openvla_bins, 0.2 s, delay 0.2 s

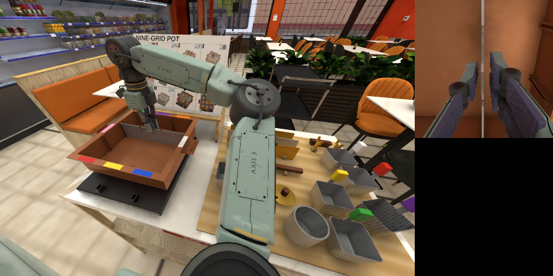R -218 -45 530, 0 76 65, 25 -63 73, 14. Base. Camera 1343, 0 -76 -65

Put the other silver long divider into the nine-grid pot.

151 115 118 128 128 128 64 128 128 128
